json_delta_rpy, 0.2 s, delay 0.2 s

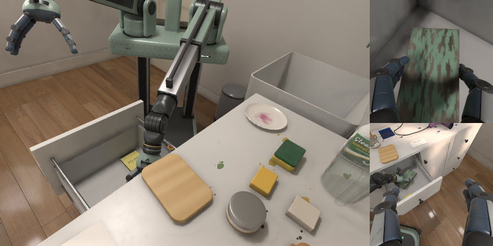R 579 -348 1050, 73 17 -66, 22 -97 0, 126, tips 0 -75 146, 12 74 147, -12 74 147. L 790 -53 666, 55 -9 -83, -24 -97 -5, 100, tips 0 60 146, 12 -52 148, -12 -61 147. Camera 1156 -3 1316, -75 9 -66, 3 99 11

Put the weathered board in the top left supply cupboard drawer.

{"left": {"position": {"x": 1.2, "y": 0.0, "z": -11.8}, "grip": 0.67}}
